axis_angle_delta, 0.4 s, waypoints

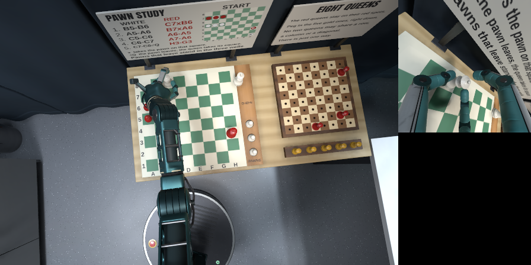R 696 258 60, 79 2 -62, 33 -86 39, 41, tips 0 -29 152, 24 14 152, -25 15 152. Base. Camera 419 56 1015, 12 3 -99, 26 -96 0

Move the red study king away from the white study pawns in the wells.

position: -3.5 -2.9 3.1; rotation: -0.07 0.31 -0.95 1.4; gripper: 4.3; thumb: 0.0 -0.1 0.0; index: 0.2 0.1 0.1; middle: -0.1 0.1 0.0
